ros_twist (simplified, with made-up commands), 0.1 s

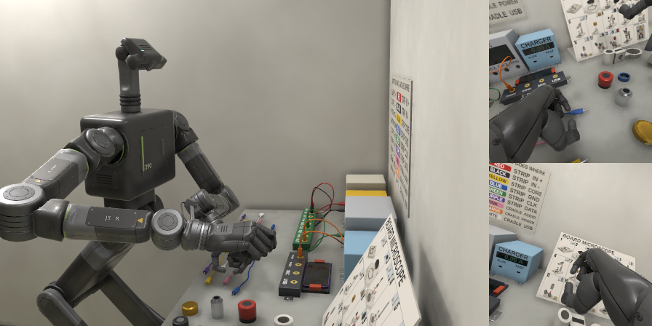R 556 -336 936, 52 41 -75, 82 0 57, 9, tips 18 30 106, 18 64 108, 7 44 74, -10 41 66, -21 39 60. L 390 -169 790, 5 -44 -90, -99 -13 0, 9, tips 17 -30 106, 18 -64 108, 6 -43 74, -10 -40 66, -21 -39 60. Base. Camera 849 -1198 1339, -35 91 -21, 94 35 -5

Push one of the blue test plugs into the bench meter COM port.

right_twist: {linear: {x: 0.000, y: 0.000, z: 0.000}, angular: {x: 0.00, y: 0.00, z: 0.00}}
right_gripper: {position: 0.009}
right_thumb: {thumb_x: 0.000, thumb_y: 0.000, thumb_z: 0.000}
right_index: {index_x: 0.000, index_y: 0.000, index_z: 0.000}
right_middle: {middle_x: 0.000, middle_y: 0.000, middle_z: 0.000}
right_ring: {ring_x: 0.000, ring_y: 0.000, ring_z: 0.000}
right_little: {little_x: 0.000, little_y: 0.000, little_z: 0.000}
left_twist: {linear: {x: 0.006, y: 0.015, z: 0.004}, angular: {x: 0.00, y: 0.01, z: -0.17}}
left_gripper: {position: 0.009}
left_thumb: {thumb_x: 0.000, thumb_y: 0.000, thumb_z: 0.000}
left_index: {index_x: 0.000, index_y: 0.000, index_z: 0.000}
left_middle: {middle_x: 0.000, middle_y: 0.000, middle_z: 0.000}
left_ring: {ring_x: 0.000, ring_y: 0.000, ring_z: 0.000}
left_little: {little_x: 0.000, little_y: 0.000, little_z: 0.000}
cmd_vel: {linear: {x: 0.000, y: 0.000}, angular: {z: 0.00}}
